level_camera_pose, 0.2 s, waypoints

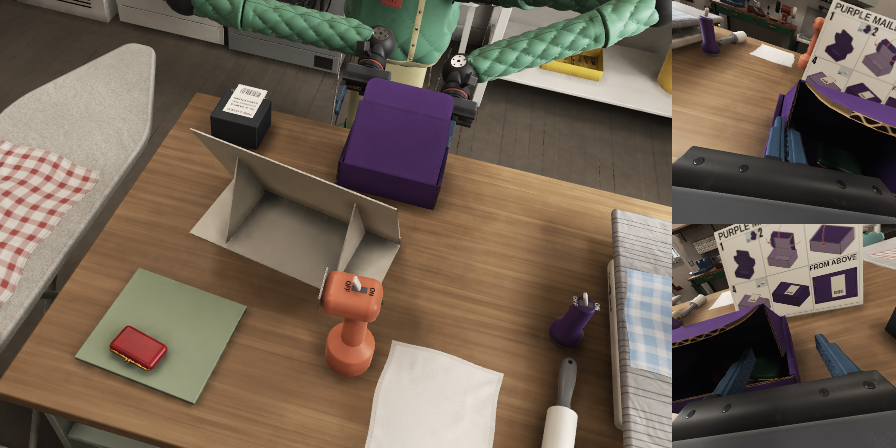R 140 945 1180, -23 36 -91, -96 4 26, 84. L 345 954 1103, -22 34 -91, -98 -4 22, 2. Base. Camera 1060, 7 75 66, 100 -9 0
R535736545477536409404504526084 L586739526478534409402496522002 B500500500

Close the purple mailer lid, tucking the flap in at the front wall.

R530735549487541410402509518084 L586739526478534409402496522000
